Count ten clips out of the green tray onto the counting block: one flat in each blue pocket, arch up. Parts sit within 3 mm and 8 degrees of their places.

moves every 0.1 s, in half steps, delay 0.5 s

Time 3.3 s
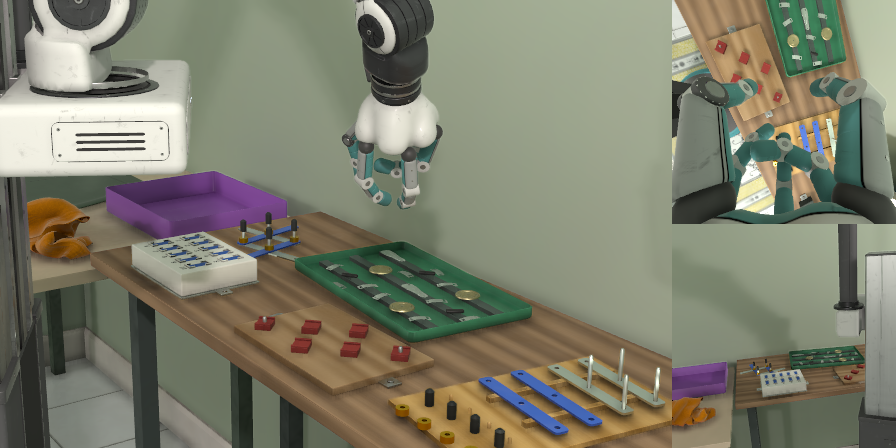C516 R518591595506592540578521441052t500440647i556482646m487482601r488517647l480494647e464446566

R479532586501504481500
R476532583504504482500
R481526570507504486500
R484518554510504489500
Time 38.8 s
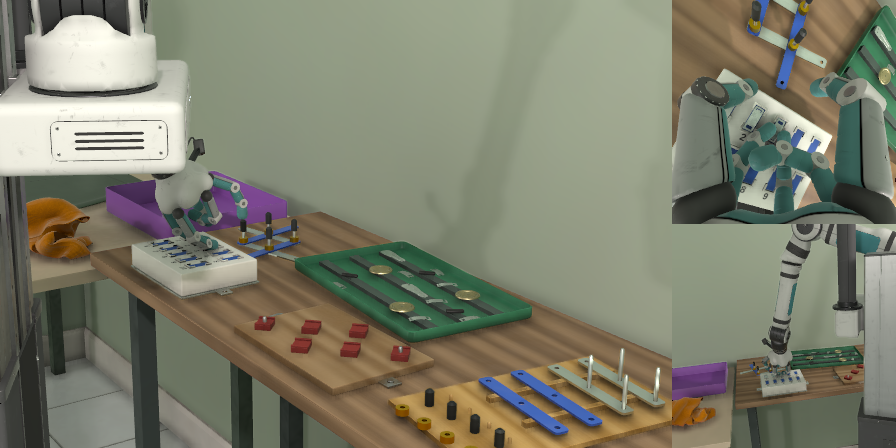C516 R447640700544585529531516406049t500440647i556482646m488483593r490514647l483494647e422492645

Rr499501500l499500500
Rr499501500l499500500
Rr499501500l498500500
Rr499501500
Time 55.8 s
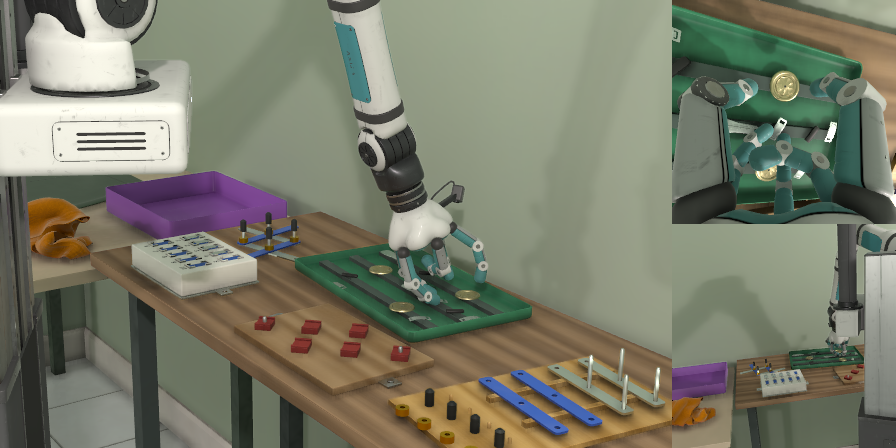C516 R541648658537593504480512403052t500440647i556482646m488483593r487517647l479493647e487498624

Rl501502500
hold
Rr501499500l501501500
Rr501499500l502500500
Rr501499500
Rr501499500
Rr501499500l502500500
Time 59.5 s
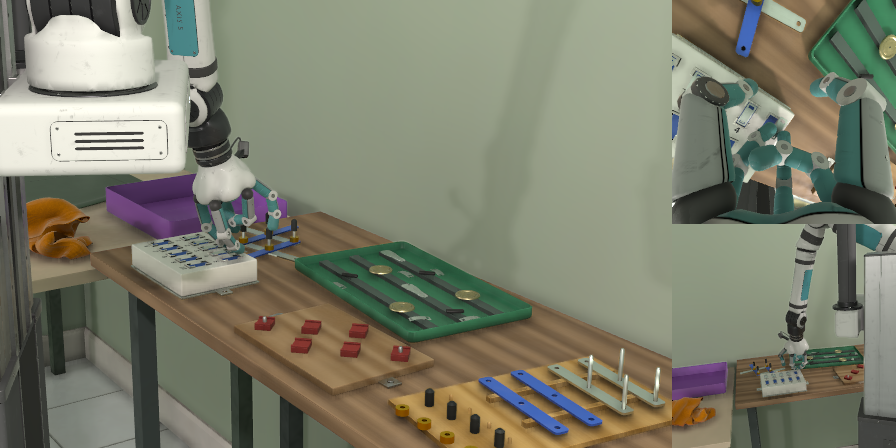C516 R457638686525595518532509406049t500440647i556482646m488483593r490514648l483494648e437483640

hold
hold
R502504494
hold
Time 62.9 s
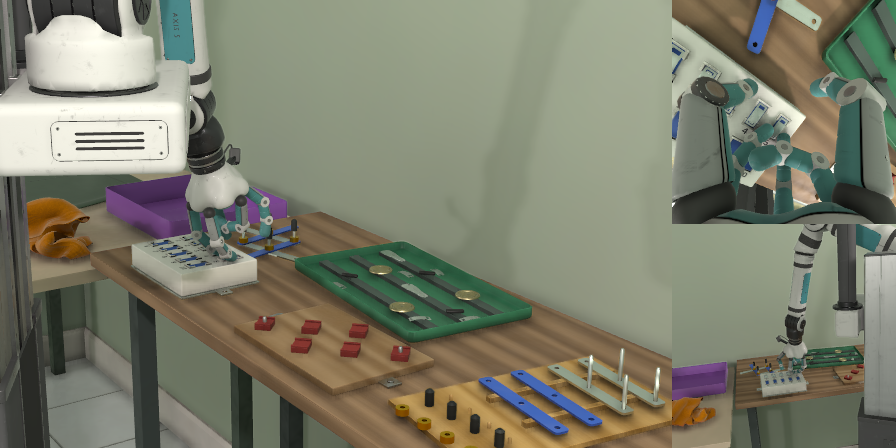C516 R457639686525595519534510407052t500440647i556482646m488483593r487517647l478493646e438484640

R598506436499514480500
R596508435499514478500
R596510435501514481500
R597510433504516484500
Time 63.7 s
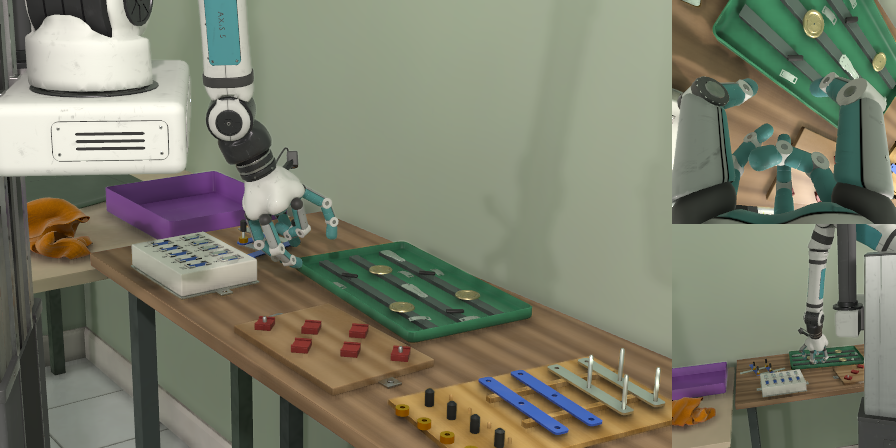C516 R487637667543589512521503402052t500440647i556482646m488483594r487518646l479493646e453483636

R593518438513524500500
R577520447511520504500
R555520461509514503500
R530516477504508501500
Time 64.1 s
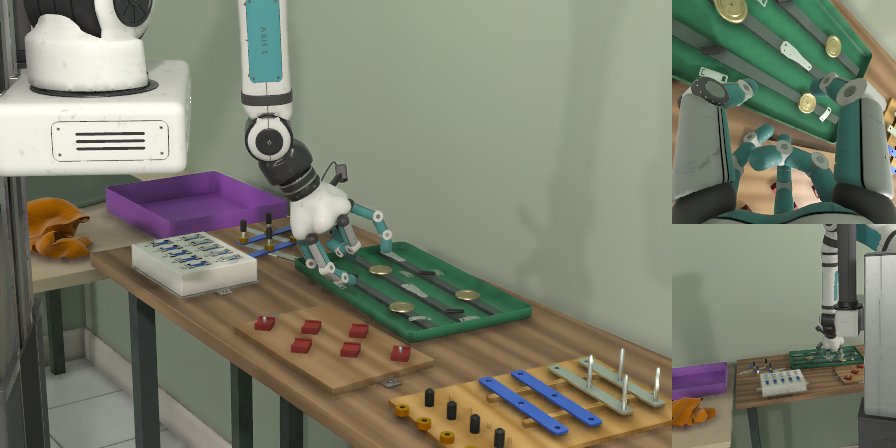C516 R511640652553585509508506401052t500440647i556482646m488483593r487518646l479493646e471487630

R512512490502504501500
hold
hold
hold
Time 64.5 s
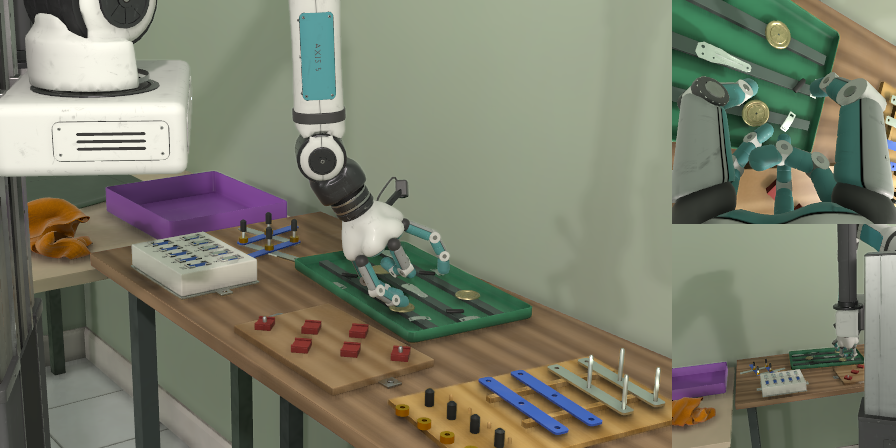C516 R529643641552585509492515401052t500440647i556482646m488483594r487518646l479493646e485491622

hold
hold
hold
hold
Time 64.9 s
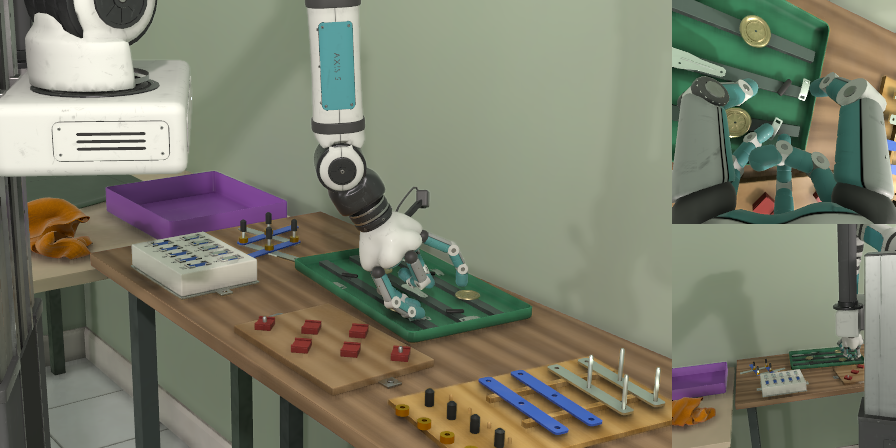C516 R532645639552585509489516402052t500440647i556482646m488483594r487518646l479493646e487493621

R496500499
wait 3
R500506500
R500510500
R500512500
R500508500
R498506499
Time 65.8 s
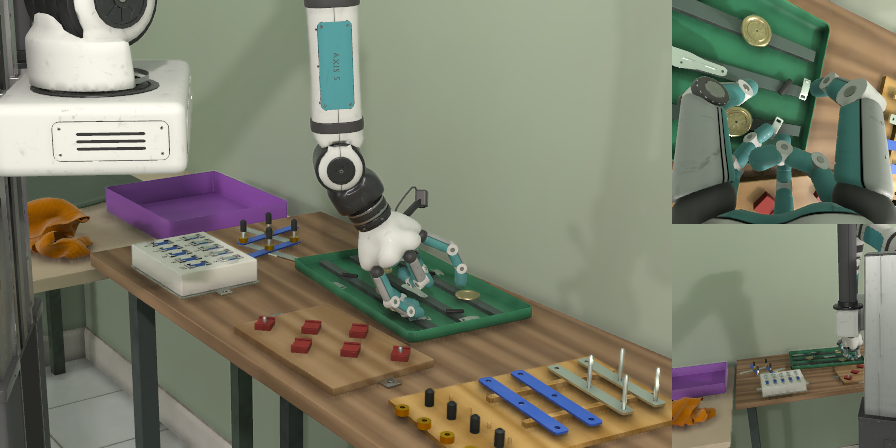C516 R532645639552585509490516402052t500440647i556482646m488483593r487518646l479493646e487493621

R499504497
hold
R499502497
Rr500499500
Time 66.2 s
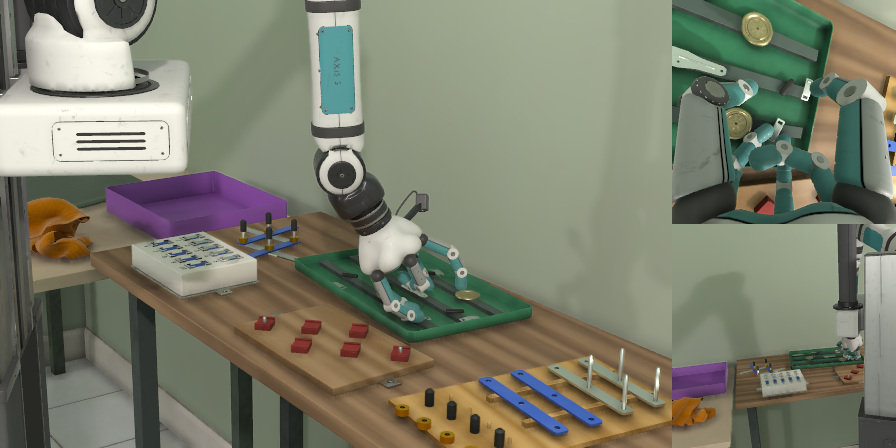C516 R532647639552585509490516402052t500440647i556482646m488483594r487518646l479493646e487494622

hold
Rr500498500l501501500
hold
Rr501499500l501502500
Rr501499500l501501500
Rr501499500l501500500
Rr501499500l502500500
Rr501499500
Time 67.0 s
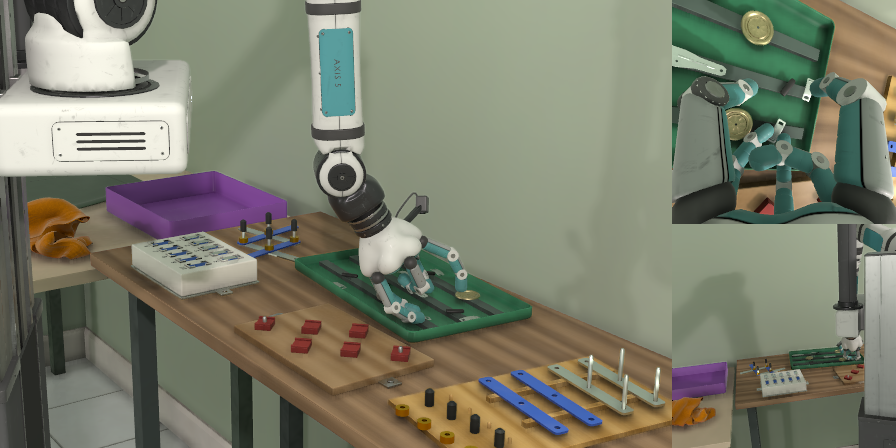C516 R532648639552585509490516402051t500440647i556482646m488483594r488516646l480494646e487495622

Rr501499500
Rr501499500l501500500
Rl501500500
Rr501499500
Rr501499500l501501500
Rl501501500
Rr501499500
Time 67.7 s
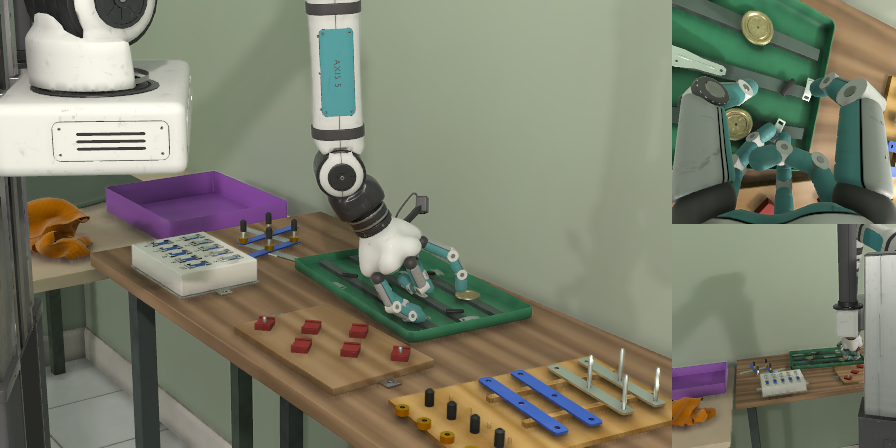C516 R532648639552585509490516402050t500440647i556482646m488483594r489515646l482494646e488495622

Rr500498500l501501500
hold
Rr499497500l501502500
hold
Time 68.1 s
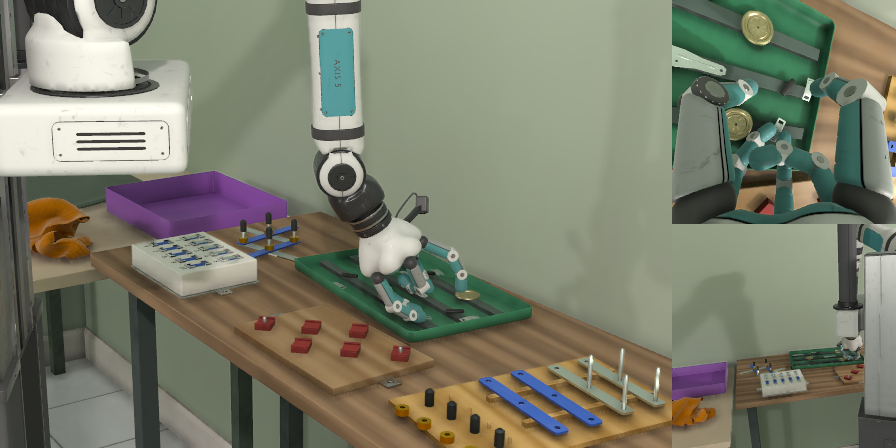C516 R532648639552585509490516402049t500440647i556482646m488483594r490514646l483494647e488495622

hold
R499494497l501502500
R496484500500498500500
R479470511498496499500
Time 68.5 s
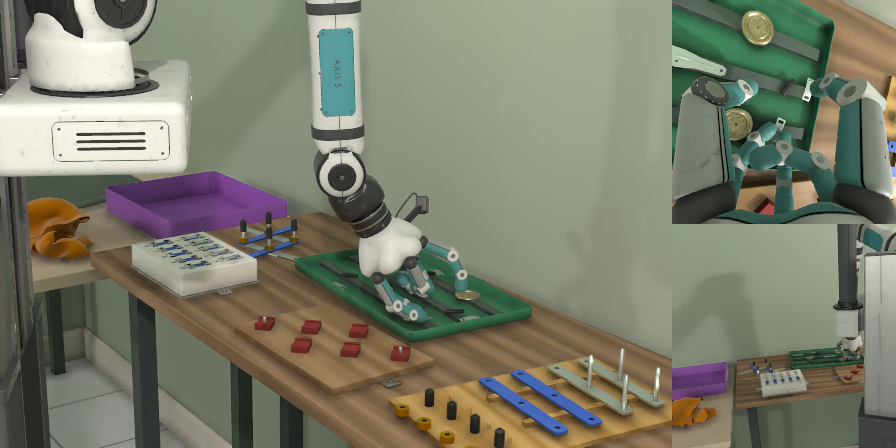C516 R532648639552585509490516402049t500440647i556482646m488483593r490514647l483494647e488495622

R454462526497494497500
R424464544494490498500
R402472558494484500500
R390480566494482500500
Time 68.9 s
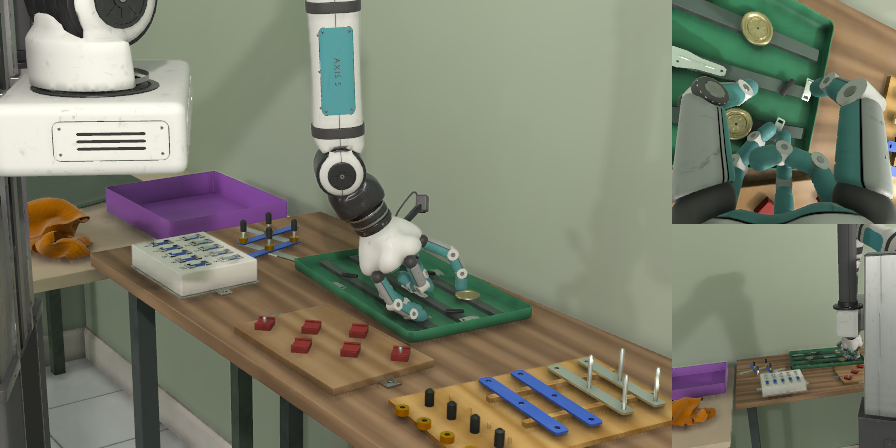C516 R532646639552585509490516402049t500440647i556482646m488483593r490514647l482494648e487493621

R388486565494482500500
R388488565494484498500
R388492565494484498500
R388494565496484499500
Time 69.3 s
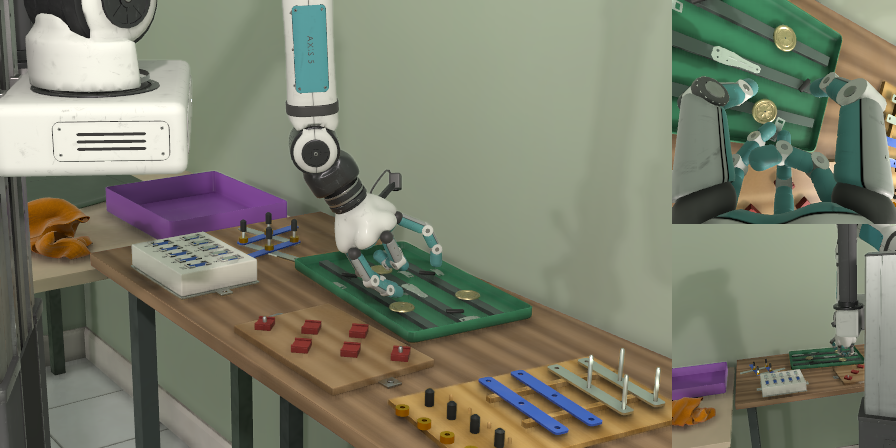C516 R518639649552585510498513401048t500440647i556482646m488483594r490514647l482494648e474486627

R388494565498484499500
R388496565500486500500
R388498565502486501500
R388500565501488503500
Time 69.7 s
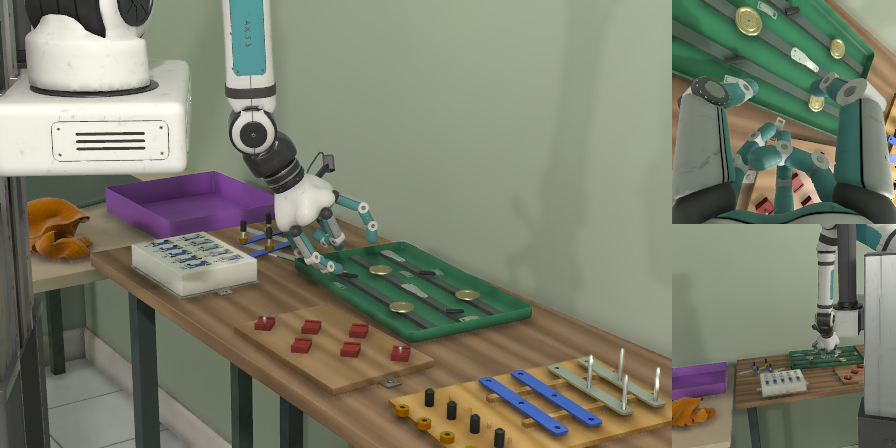C516 R494636663552584512510508401048t500440647i556482646m488483594r490514647l482494648e455484636

R388500565503492503500
R388502565505494504500
R391504564507494505500
R391508564506496507500
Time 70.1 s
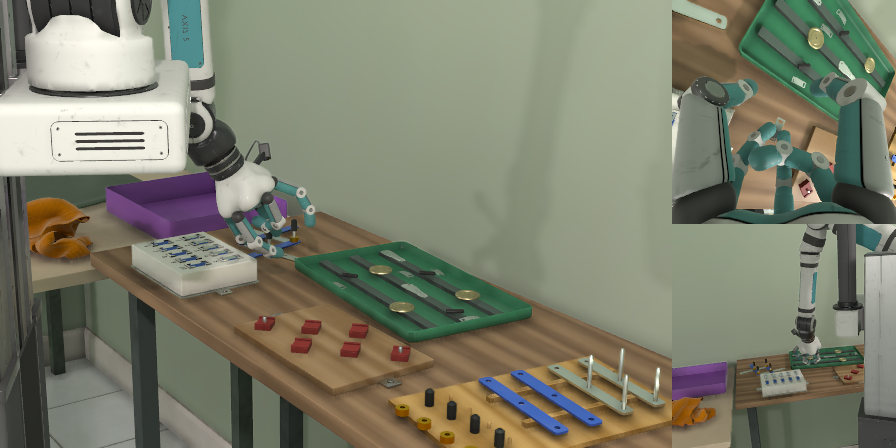C516 R473635676551584516520507402048t500440647i556482646m488483593r490514647l482494648e440484640

R394510563505498508500
R410512552505498508500
R434512540504498508500
R465512521502500505500
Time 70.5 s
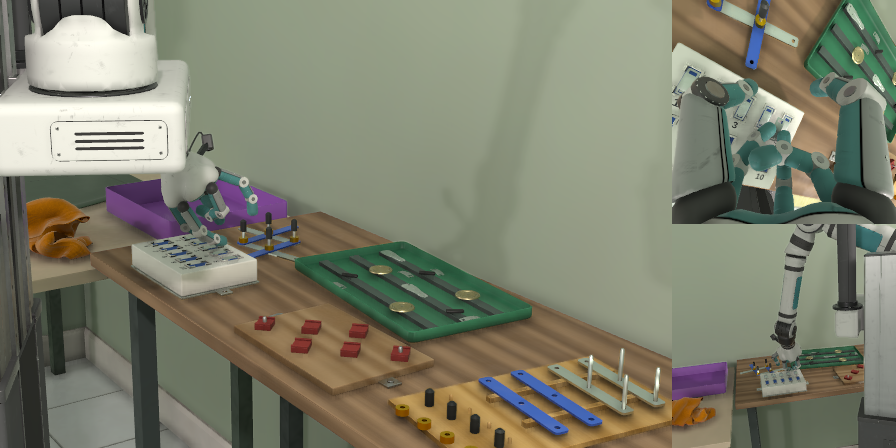C516 R446635692548585522526511404048t500440647i556482646m488483593r490513647l482494648e420487642

R486510508
R497506501
hold
hold
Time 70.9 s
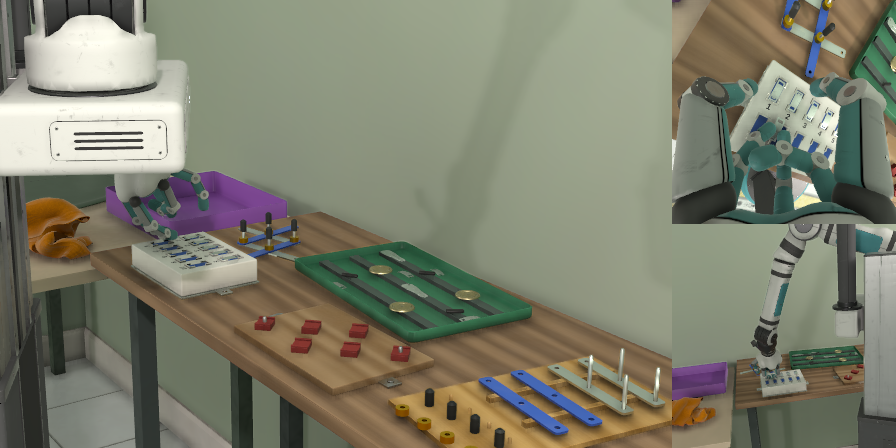C516 R427637704544586526527515405048t500440647i556482646m488483593r490513647l482494648e410493643

hold
hold
R503502497
R505502498
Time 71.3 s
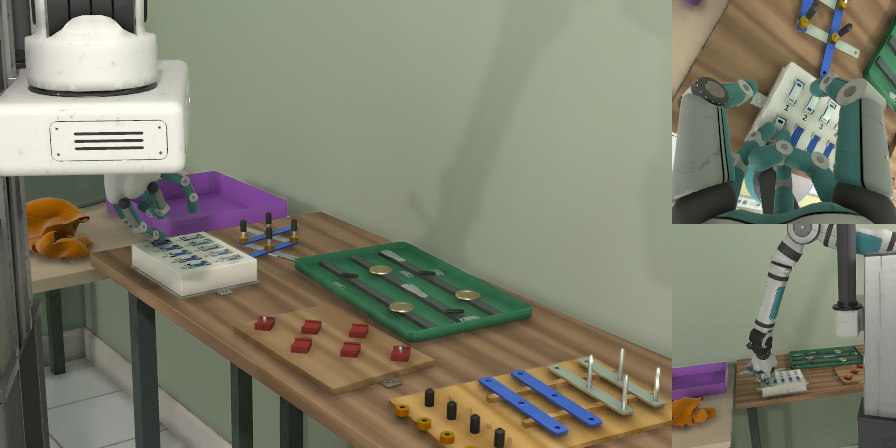C516 R424638705543586526526515405048t500440647i556482646m488483594r490513647l482494648e409494643

hold
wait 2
R501504496499498502500
R501508496
R503508497
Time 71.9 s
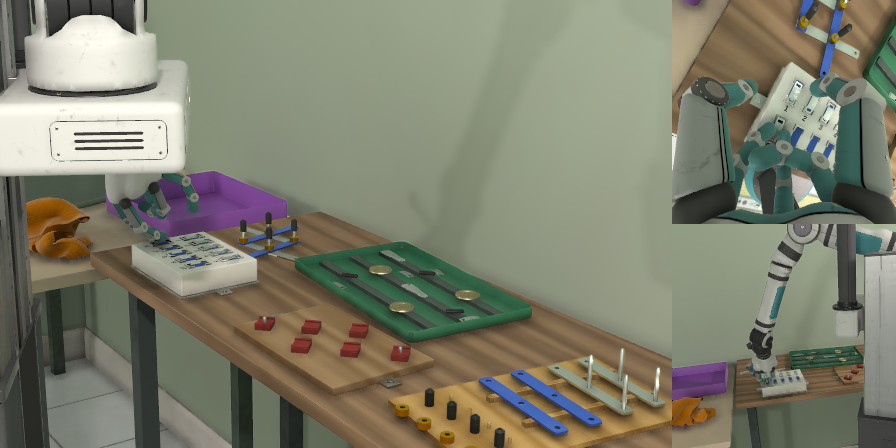C516 R425638705543586526526516405048t500440647i556482646m488483593r490513647l482494648e409494644

R501508496
hold
hold
hold
Rr499501500l499500500
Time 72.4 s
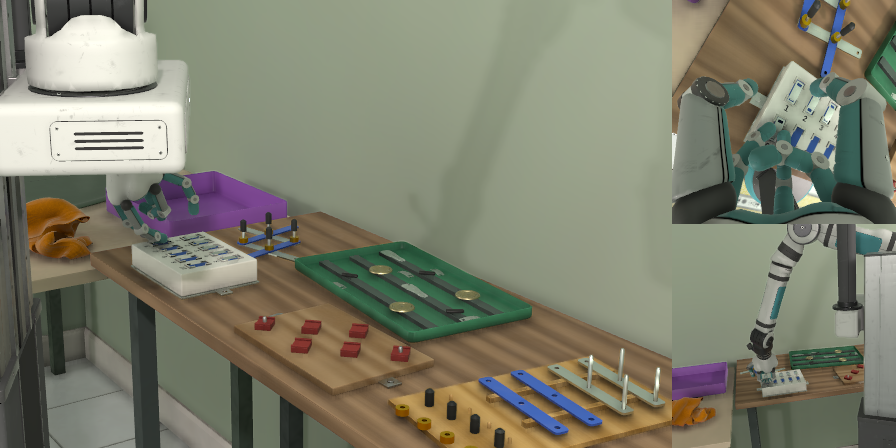C516 R425639705542587526527515405048t500440647i556482646m488483594r490513647l482494648e409495644

hold
hold
Rr499501500l499499500
Rr499501500l498499500
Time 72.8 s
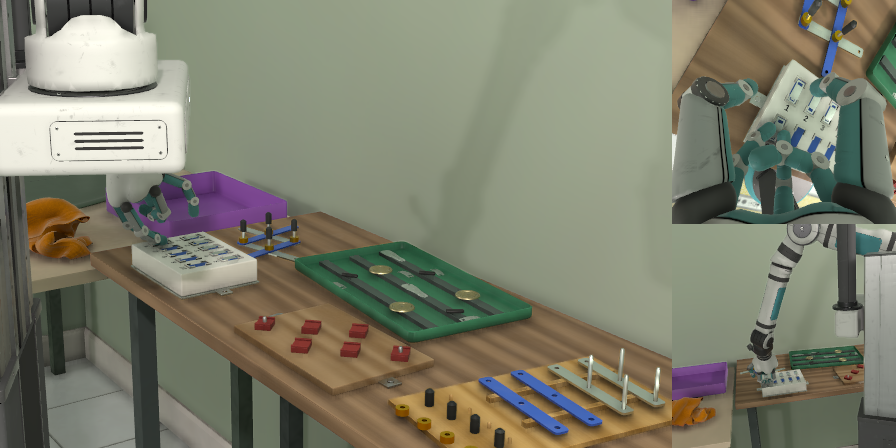C516 R425640705542587526527515405048t500440647i556482646m488483593r490513647l482494648e409495644

Rr499501500
Rr499501500l499500500
Rr499502500
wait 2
R503494499
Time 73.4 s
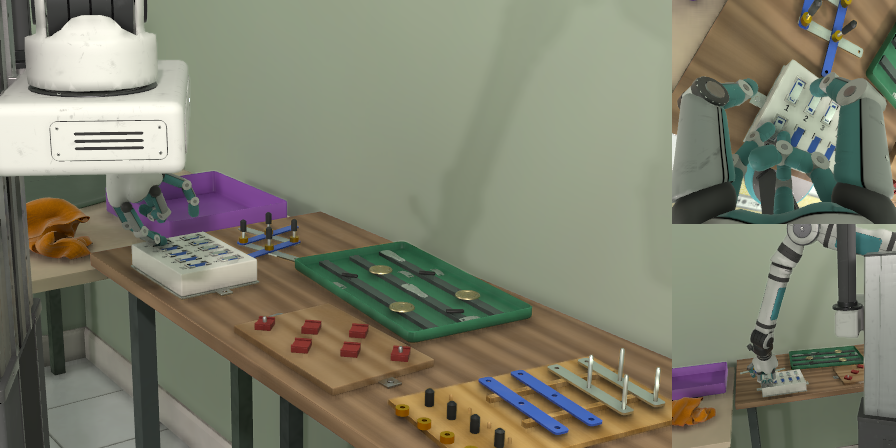C516 R425640705542587526527515405051t500440647i556482646m488483594r488516647l481493648e409495644

R506488496
R524478486500506500500l499500500
R550474474497514501500
R580478461495524502500r499501500l498500499
R602486450493532502500
R611494443492536504500
R611498443492538504500
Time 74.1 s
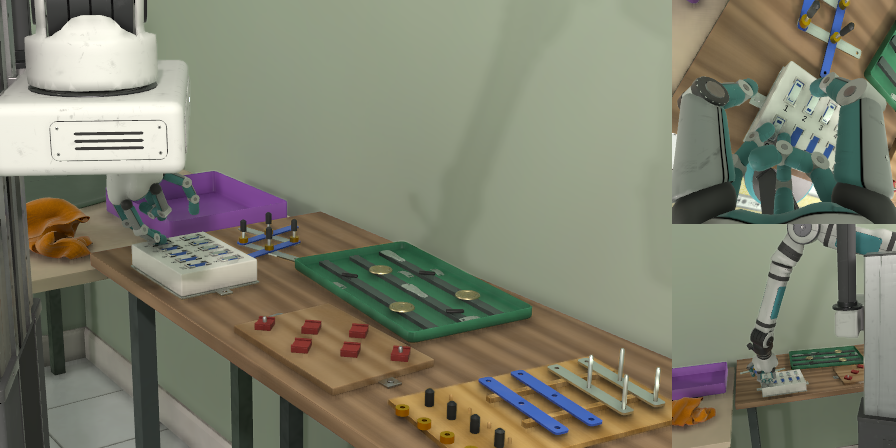C516 R425638705542587526527515405051t500440647i556482646m488483594r488517647l481493648e410494643

R611502441494538504500
R609502440494540504500
R609504440494542504500
R608506439496542505500
